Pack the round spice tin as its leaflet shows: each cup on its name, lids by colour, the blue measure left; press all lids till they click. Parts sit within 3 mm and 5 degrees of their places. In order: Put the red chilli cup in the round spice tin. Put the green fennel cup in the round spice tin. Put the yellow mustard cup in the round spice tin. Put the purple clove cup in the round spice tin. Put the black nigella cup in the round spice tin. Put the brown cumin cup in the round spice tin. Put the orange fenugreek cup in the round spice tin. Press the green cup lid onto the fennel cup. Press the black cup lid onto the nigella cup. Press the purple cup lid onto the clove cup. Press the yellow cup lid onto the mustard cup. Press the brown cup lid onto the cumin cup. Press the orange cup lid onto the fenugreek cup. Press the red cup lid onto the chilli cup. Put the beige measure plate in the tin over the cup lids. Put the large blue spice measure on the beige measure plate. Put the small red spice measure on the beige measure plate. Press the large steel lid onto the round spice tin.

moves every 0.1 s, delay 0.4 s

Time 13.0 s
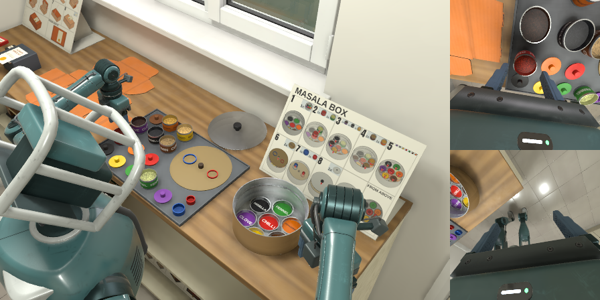C543 R547693363499600500544500410110e527659293 L412743537500600500574500432066e362705482

L500508499
L500521498
L500527498
L500523499
L500516500
L500510500
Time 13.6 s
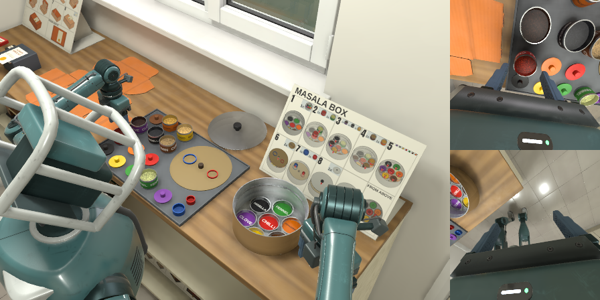C543 R547693363499600500544500410110e527659293 L412745537500600500574500432066e362705482

L500505500
hold
hold
L500500500500500500484
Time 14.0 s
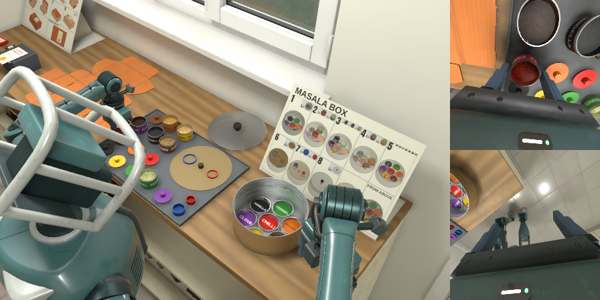C543 R547693363499600500544500410110e527659293 L412754536500600500574500432066e361708481

hold
hold
hold
hold
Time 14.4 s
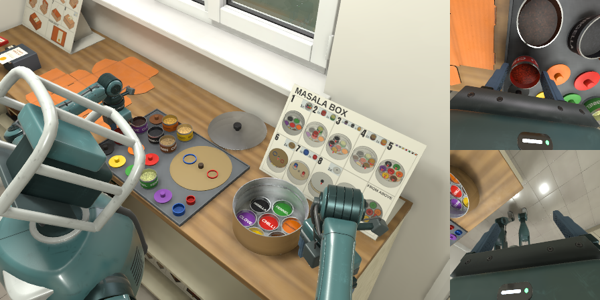C543 R547693363499600500544500410110e527659293 L412756536500600500574500432066e361708480

L500500500500500500493e502505499
L500500500500500500504e505512498
Le507516497
Le508517497
L501500500e509517497
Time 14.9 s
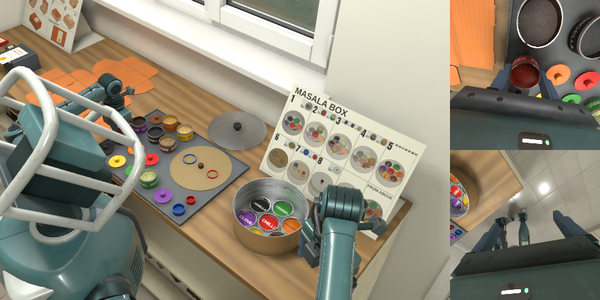C543 R547693363499600500544500410110e527659293 L412756536500600500574500432056e361708480

L503492498e508511500
L505479497
L512471491
L523470483
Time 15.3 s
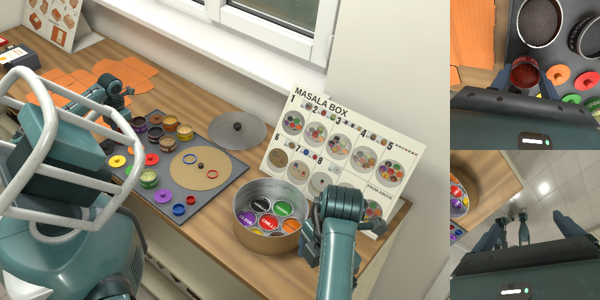C543 R547693363499600500544500410110e527659293 L412756536500600500574500432056e364714479

L533475477
R501500500 L538483472
L541489470
L542492469499500499500
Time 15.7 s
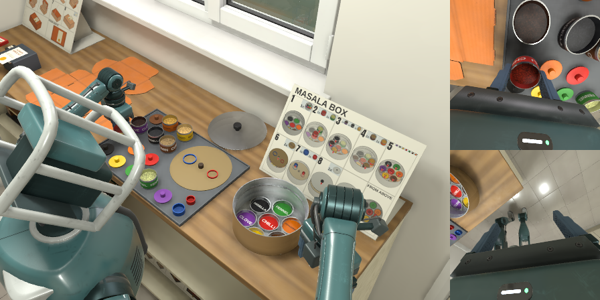C543 R547693363499600500544500410110e527659293 L414750535500600500574500432056e367716480

L543494469e514482516
L543495469e515474519
L536496473
L527497479499500499500
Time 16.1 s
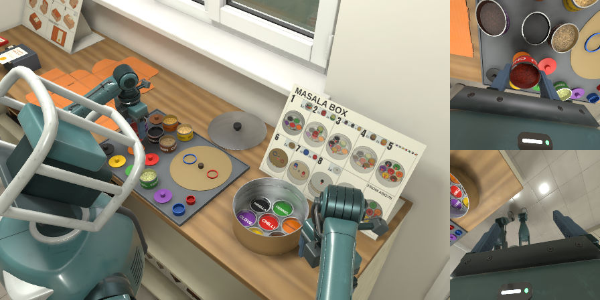C543 R547693363499600500544500410110e527659293 L431740523499600501574501432056e371713485

L523498483
L520498486
L521498485e519503506
L526497481e531526504
